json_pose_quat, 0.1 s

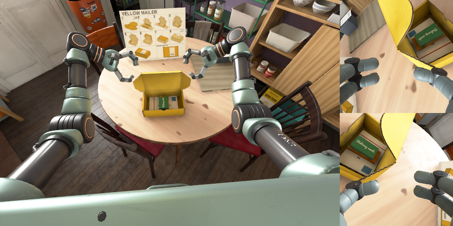R 658 -130 954, 11 77 -63, 78 33 53, 45, tips 0 -32 129, 12 31 130, -12 31 131. L 660 119 954, 10 -77 -63, -78 34 -53, 45, tips 0 32 130, 12 -31 131, -12 -31 130. Base. Camera 126 -5 1394, 54 -4 -84, -8 -100 0
{"right": {"position": [0.658, -0.130, 0.954], "rotation": [0.141, -0.414, -0.803, -0.404], "gripper": 0.045, "thumb": [0.000, -0.032, 0.129], "index": [0.012, 0.031, 0.130], "middle": [-0.012, 0.031, 0.131]}, "left": {"position": [0.660, 0.119, 0.954], "rotation": [0.145, 0.410, -0.805, 0.404], "gripper": 0.045, "thumb": [0.000, 0.032, 0.130], "index": [0.012, -0.031, 0.131], "middle": [-0.012, -0.031, 0.130]}, "base": [0.000, 0.000, 0.000]}

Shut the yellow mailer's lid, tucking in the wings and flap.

{"right": {"position": [0.659, -0.129, 0.930], "rotation": [0.137, -0.397, -0.814, -0.401], "thumb": [0.000, -0.031, 0.129], "middle": [-0.012, 0.032, 0.130]}, "left": {"position": [0.661, 0.118, 0.931], "rotation": [0.140, 0.392, -0.815, 0.403], "middle": [-0.012, -0.030, 0.130]}}
